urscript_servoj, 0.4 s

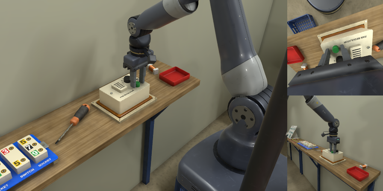R joints -4 37 89 1 53 -4, 511 32 93, 1 1 -100, -13 99 1, 36. Torso joints 525. Base. Camera -242 671 720, 61 -55 -57, -64 -76 4
servoj([-0.0654, 0.6451, 1.5550, 0.0100, 0.9311, -0.0710])
rq_move(171)
set_torso([0.525])
set_base([0.000, 0.000, 0.0000])

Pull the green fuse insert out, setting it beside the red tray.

servoj([-0.0663, 0.6462, 1.5555, 0.0095, 0.9305, -0.0697])
rq_move(254)
